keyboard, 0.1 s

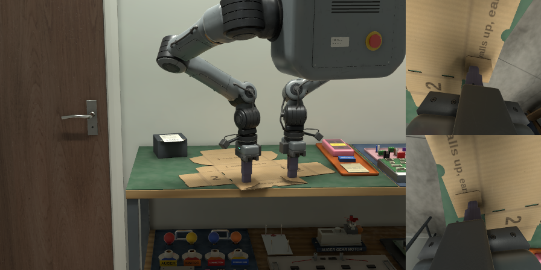R 306 587 1904, -1 100 0, -30 0 96, 0. L 145 587 1852, 1 100 0, 30 0 -95, 0. Base. Camera 610, 0 23 97, 100 0 0

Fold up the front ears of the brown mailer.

R> d3 r9 w1 L> a2 r9 s1
